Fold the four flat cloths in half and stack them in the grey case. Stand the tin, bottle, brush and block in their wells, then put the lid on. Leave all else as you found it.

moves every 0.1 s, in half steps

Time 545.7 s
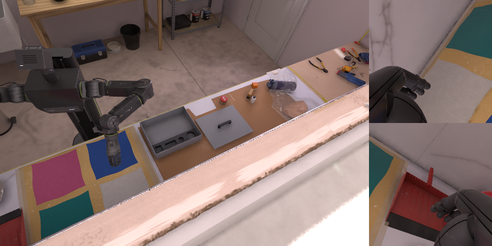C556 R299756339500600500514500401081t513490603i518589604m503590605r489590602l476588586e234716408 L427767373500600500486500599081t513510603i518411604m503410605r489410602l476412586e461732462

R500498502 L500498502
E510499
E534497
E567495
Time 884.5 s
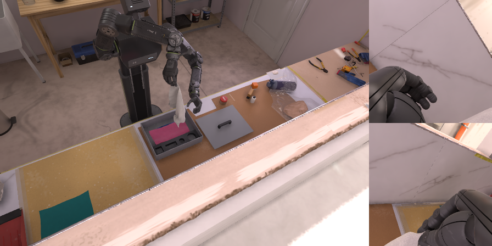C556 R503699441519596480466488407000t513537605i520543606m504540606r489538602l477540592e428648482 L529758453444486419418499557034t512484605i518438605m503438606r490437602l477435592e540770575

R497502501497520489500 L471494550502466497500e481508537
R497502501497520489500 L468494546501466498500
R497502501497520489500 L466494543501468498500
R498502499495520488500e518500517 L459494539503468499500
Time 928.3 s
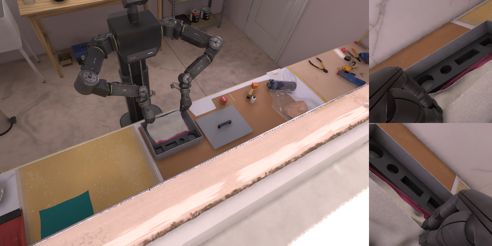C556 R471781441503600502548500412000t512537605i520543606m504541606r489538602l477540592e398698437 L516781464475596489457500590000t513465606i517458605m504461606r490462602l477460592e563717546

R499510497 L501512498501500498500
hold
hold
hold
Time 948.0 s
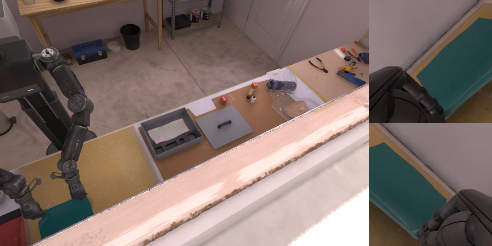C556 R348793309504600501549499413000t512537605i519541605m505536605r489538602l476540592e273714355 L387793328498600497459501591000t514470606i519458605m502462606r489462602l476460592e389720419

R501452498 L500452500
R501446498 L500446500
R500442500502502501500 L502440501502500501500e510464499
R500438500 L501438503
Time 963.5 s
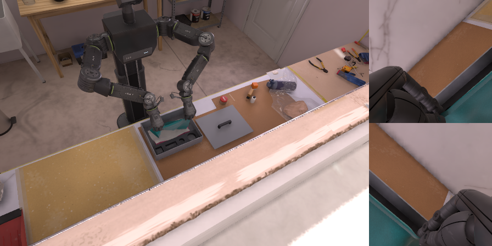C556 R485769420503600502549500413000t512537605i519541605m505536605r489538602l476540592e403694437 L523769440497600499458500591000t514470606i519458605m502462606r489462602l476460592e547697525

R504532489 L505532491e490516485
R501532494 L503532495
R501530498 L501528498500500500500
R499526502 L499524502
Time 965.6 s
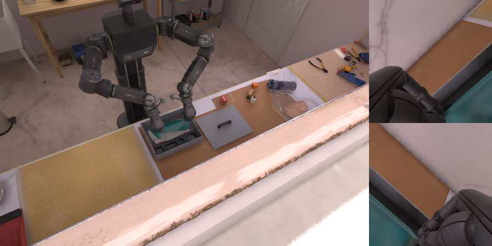C556 R485771420503600501549500413000t512537605i519541605m505536605r489538602l476540592e403695437 L524771440497600498457500591000t514470606i519458605m502462606r489462602l476460592e547698524

R492446514 L495446516
R490448517 L491448518
R488450521 L489450522
R486450524 L487450525
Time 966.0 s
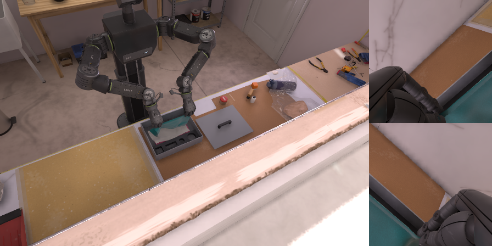C556 R483763423503600501549500413000t512537605i519541605m505536605r489538602l476540592e401690437 L522763443497600498458500591000t514470606i519458605m502462606r489462602l476460592e548693527

R482452529 L487450529
R483452532 L485452533
R482456534 L484454535
R482456534 L483458536
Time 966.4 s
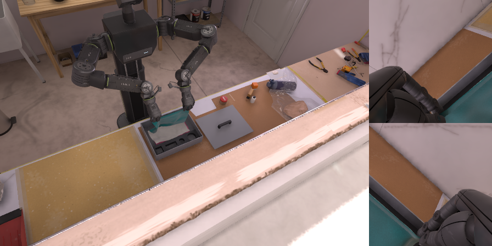C556 R481755428503600501549500413000t512537605i519541605m505536605r489538602l476540592e397685438 L520755447497600498458500591000t514470606i519458605m502462606r489462602l476460592e549689531

R481458535e487470506 L481458535
R480460537 L480460537
R479462539 L481460540500500500500
R478464540 L480464541e504476524
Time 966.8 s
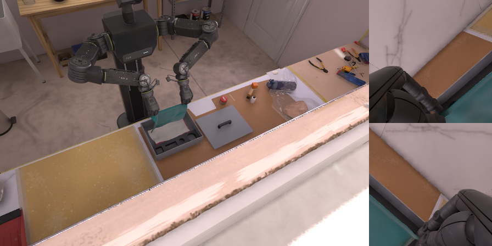C556 R478749433503600501549499413000t512537605i519541605m505536605r489538602l476540592e394681439 L517749452497600498458500591000t514470606i519458605m502462606r489462602l476460592e551685535

R477468542 L479468543e502478520
R478472540 L480474541e504480521
R480480537 L482480538
R480486533 L484486535
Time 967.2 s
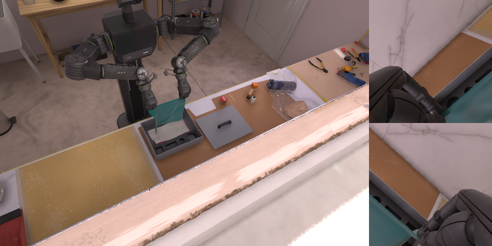C556 R475744440503600501549499413000t512537605i519541605m505536605r489538602l476540592e392678440 L514744460497600498457501590000t514470606i519458605m502462606r489462602l476460592e552681539

R483492527 L485490528
R488494521 L489494522
R492496514 L493498515
hold
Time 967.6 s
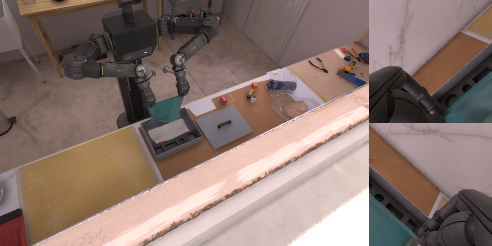C556 R473743443503600501549500413000t512537605i519541605m505536605r489538602l476540592e391677440 L512743463497600498457500590000t514470606i519458605m502462606r489462602l476460592e552681541

hold
hold
hold
hold
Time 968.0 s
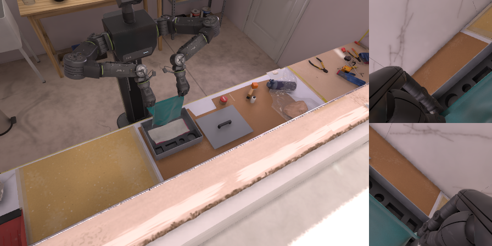C556 R473743443503600501549500413000t512537605i519541605m505536605r489538602l476540592e391677440 L512743463497600498457500590000t514470606i519458605m502462606r489462602l476460592e552681541

hold
hold
hold
hold
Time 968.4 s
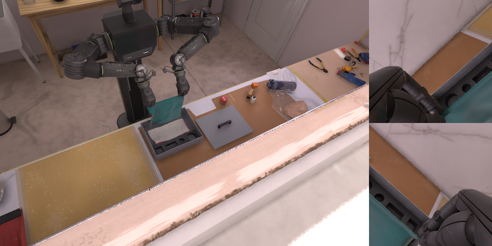C556 R473743443503600501549500413000t512537605i519541605m505536605r489538602l476540592e391677440 L512743463497600498457500590000t514470606i519458605m502462606r489462602l476460592e552681541

hold
hold
hold
hold
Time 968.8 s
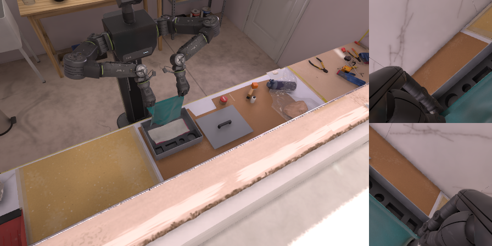C556 R473743443503600501549500413000t512537605i519541605m505536605r489538602l476540592e391677440 L512743463497600498457500590000t514470606i519458605m502462606r489462602l476460592e552681541

hold
hold
hold
hold
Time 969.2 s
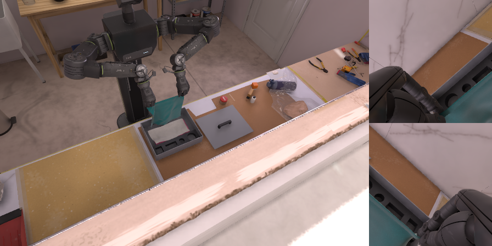C556 R473743443503600501549500413000t512537605i519541605m505536605r489538602l476540592e391677440 L512743463497600498457500590000t514470606i519458605m502462606r489462602l476460592e552681541

hold
hold
hold
hold
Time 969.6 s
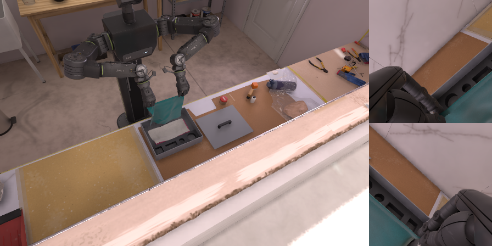C556 R473743443503600501549500413000t512537605i519541605m505536605r489538602l476540592e391677440 L512743463497600498457500590000t514470606i519458605m502462606r489462602l476460592e552681541

hold
hold
hold
hold
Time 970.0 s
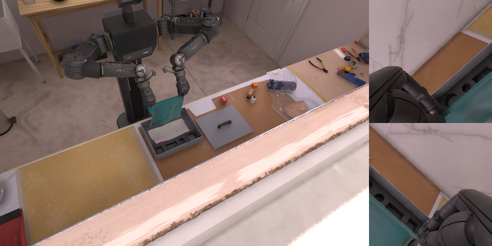C556 R473743443503600501549500413000t512537605i519541605m505536605r489538602l476540592e391677440 L512743463497600498457500590000t514470606i519458605m502462606r489462602l476460592e552681541

hold
hold
hold
hold
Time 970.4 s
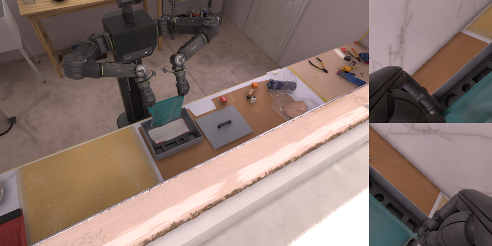C556 R473743443503600501549500413000t512537605i519541605m505536605r489538602l476540592e391677440 L512743463497600498457500590000t514470606i519458605m502462606r489462602l476460592e552681541

hold
hold
hold
hold
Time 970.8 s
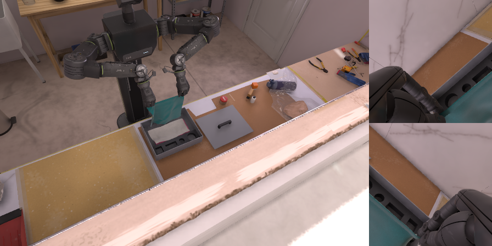C556 R473743443503600501549500413000t512537605i519541605m505536605r489538602l476540592e391677440 L512743463497600498457500590000t514470606i519458605m502462606r489462602l476460592e552681541

hold
hold
hold
hold
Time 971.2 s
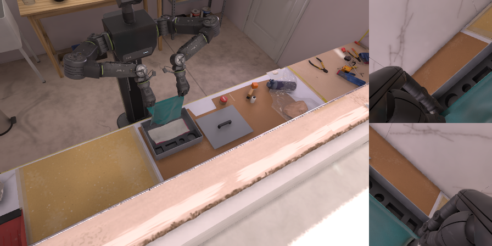C556 R473743443503600501549500413000t512537605i519541605m505536605r489538602l476540592e391677440 L512743463497600498457500590000t514470606i519458605m502462606r489462602l476460592e552681541

hold
hold
hold
hold
hold
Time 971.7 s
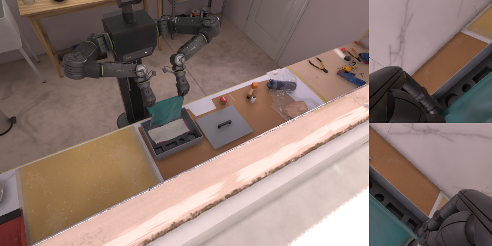C556 R473743443503600501549500413000t512537605i519541605m505536605r489538602l476540592e391677440 L512743463497600498457500590000t514470606i519458605m502462606r489462602l476460592e552681541

hold
hold
hold
hold
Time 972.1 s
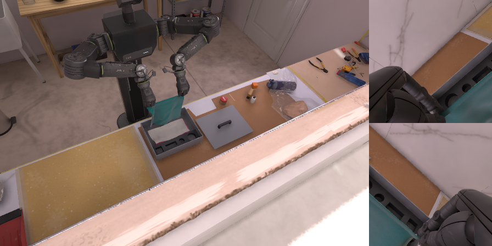C556 R473743443503600501549500413000t512537605i519541605m505536605r489538602l476540592e391677440 L512743463497600498457500590000t514470606i519458605m502462606r489462602l476460592e552681541

hold
hold
R499500497500502500500 L499500497
R501498494500504500500 L502500492
R504498489500506500500 L506500487500498500500
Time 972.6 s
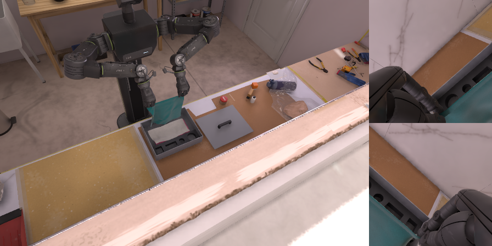C556 R473743443503600502548500412000t512537605i519541605m505536605r489538602l476540592e391677440 L512743462497600498457500590000t514470606i519458605m502462606r489462602l476460592e552681540

R508498484500508500500 L509498482
R512500477500510500500e517492503 L512498477
R515500472500514500500e523486505 L514498473500498500500
R516498470500516500500e528478508 L516500470
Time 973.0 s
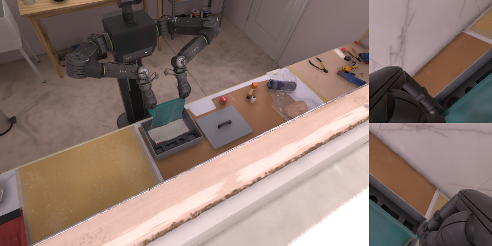C556 R475743438503600502542500409000t512537605i519541605m505536605r489538602l476540592e393676440 L514743458497600499456500590000t514470606i519458605m502462606r489462602l476460592e551681539

R517498468500516500500e526484507 L517498468500496500500
R516498465498516499500e526492504 L518498466
R516498465498516499500 L518498466498496499500
R516496465498516499500 L515498467
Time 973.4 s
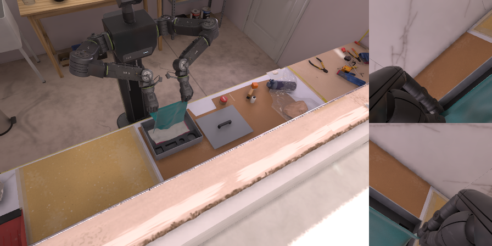C556 R478743433503600501534500406000t512537605i519541605m505536605r489538602l476540592e397674441 L517743452497600499454500589000t514470606i519458605m502462606r489462602l476460592e550681536

R515498467500516500500 L515500467498496499500
R515498467500516500500 L517498468
R517498468500516500500 L518498466
R517498468498516499500 L518498466500498500500
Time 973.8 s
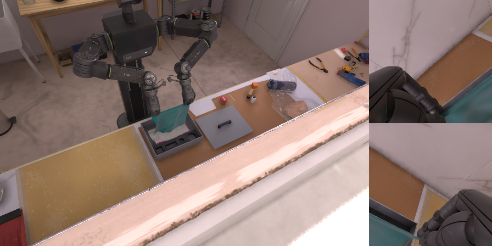C556 R481743427503600502525501403000t512537605i519541605m505536605r489538602l476540592e401675441 L520743446497600498453500588000t514470606i519458605m502462606r489462602l476460592e549682533

R515498467498516499500 L517498468500496500500e487500476
R515498467498516499500 L517498468
R515498467500516500500 L517498468
R515498467500516500500e531500507 L517498468498496499500
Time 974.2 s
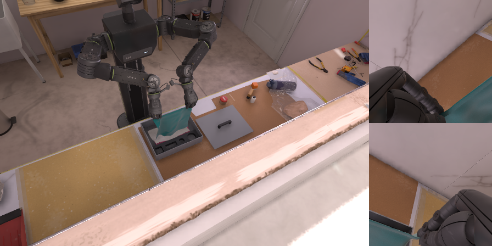C556 R484743421503600501516501401000t512537605i519541605m505536605r489538602l476540592e405676441 L523743441497600499452499587000t514470606i519458605m502462606r489462602l476460592e547682529

R516498470500514500500e533492511 L516498470
R514498473498514499500e532494510 L514498473
R512498477498512499500e532494510 L512498477500498500500
R509498482498510499500 L509498482
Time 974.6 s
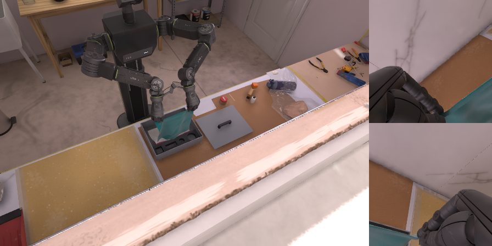C556 R487743416503600501508501400000t512537605i519541605m505536605r489538602l476540592e410675443 L526743436497600499450499587000t514470606i519458605m502462606r489462602l476460592e545683526

R507496485 L506498487
hold
R499498497500502500500 L501498498
hold
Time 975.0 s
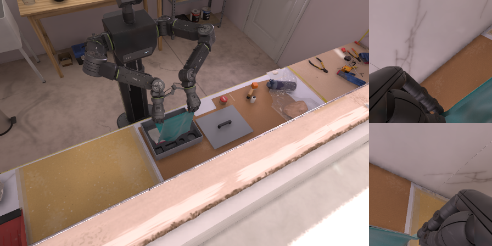C556 R488743415503600501506501400000t512537605i519541605m505536605r489538602l476540592e412674443 L527743434497600499450499587000t514470606i519458605m502462606r489462602l476460592e545684525

L499498502
hold
hold
hold
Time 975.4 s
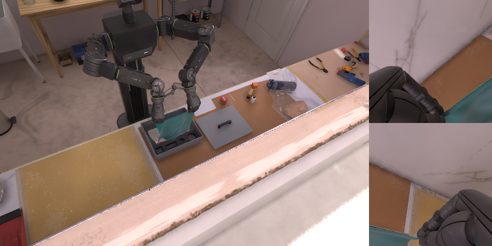C556 R488743415503600501506501400000t512537605i519541605m505536605r489538602l476540592e412675443 L527743434497600499450499587000t514470606i519458605m502462606r489462602l476460592e545684525

hold
hold
hold
hold
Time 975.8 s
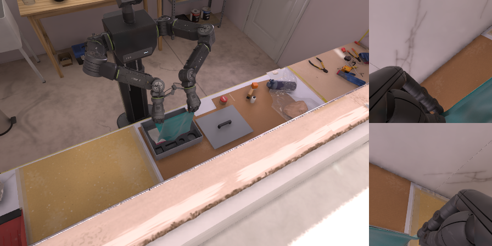C556 R488743415503600501506501400000t512537605i519541605m505536605r489538602l476540592e412675443 L527743434497600499450499587000t514470606i519458605m502462606r489462602l476460592e545684525

hold
hold
hold
hold
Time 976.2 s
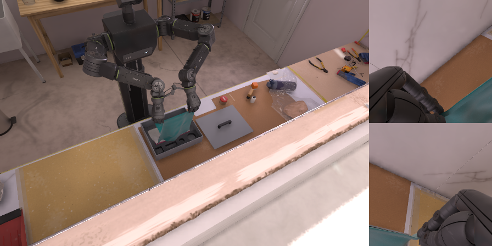C556 R488743414503600501506501400000t512537605i519541605m505536605r489538602l476540592e412675443 L527743434497600499450499587000t514470606i519458605m502462606r489462602l476460592e545684525

hold
hold
hold
hold
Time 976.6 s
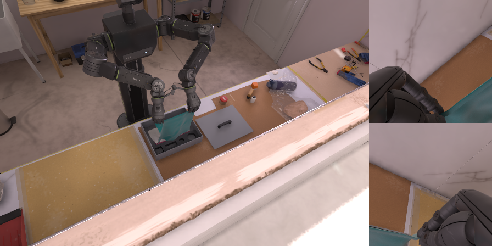C556 R488743415503600501506501400000t512537605i519541605m505536605r489538602l476540592e412675443 L527743434497600499450499587000t514470606i519458605m502462606r489462602l476460592e545684525

hold
hold
hold
hold
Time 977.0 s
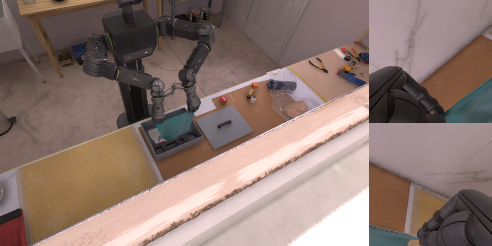C556 R488743415503600501506501400000t512537605i519541605m505536605r489538602l476540592e412675443 L527743434497600499450499587000t514470606i519458605m502462606r489462602l476460592e545684525

hold
R498502503 L499502502
R498506503498500499500 L497506501
R496510502 L497512501
R496514502 L496514502498498499500
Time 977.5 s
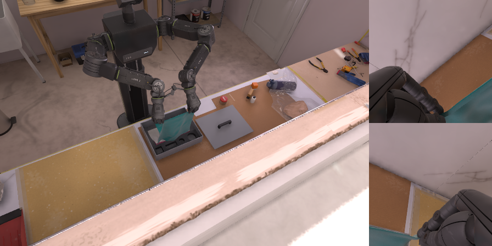C556 R488744415504600500506500400000t512537605i519541605m505536605r489538602l476540592e412675443 L526744434497600499450499587000t514470606i519458605m502462606r489462602l476460592e545684524

R496518502 L498518503
R496520502 L497518505
R498518503 L497518505
R496516507 L495516509
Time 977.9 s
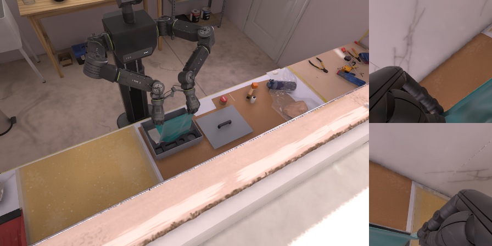C556 R487747415504600500506500400000t512537605i519541605m505536605r489538602l476540592e412677443 L526747434497600498449500586000t514470606i519458605m502462606r489462602l476460592e545686524

R491514515 L491514515
R486514524 L486512524
R482512529 L483512532e505498508
R482512534 L482512534
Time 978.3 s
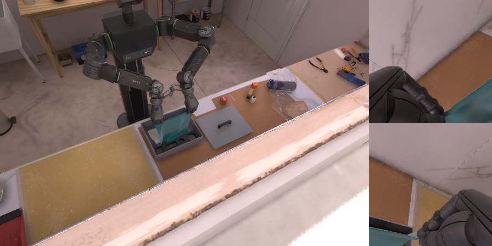C556 R486750418504600500506500400000t512537605i519541605m505536605r489538602l476540592e411677442 L525750437497600498449500586000t514470606i519458605m502462606r489462602l476460592e546686525

R482512534500502500500e499494502 L482512534
R482512534 L482514534
R483514532 L483514532
R483514532 L483514532
